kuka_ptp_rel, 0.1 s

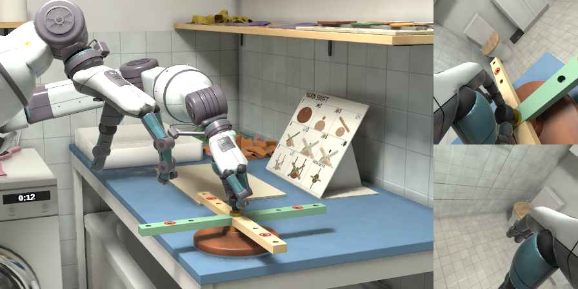R joints 135 84 -65 104 72 -96 43, 640 -610 290, 0 0 -100, 87 -49 0, 119, tips 21 -14 152, 30 130 154, 6 130 155. L joints 138 19 -98 88 87 -49 -1, 825 -156 96, 24 10 -97, -35 94 0, 16, tips 23 -33 133, 26 -83 135, 9 -55 79. Torso joints 288. Camera 795 -1773 547, -1 98 -19, 100 1 -1

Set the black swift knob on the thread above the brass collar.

L: PTP_REL {A1 -2.17, A2 -0.17, A3 2.81, A4 -2.30, A5 5.18, A6 -2.11, A7 -11.70}
L: GRIP(1.2)
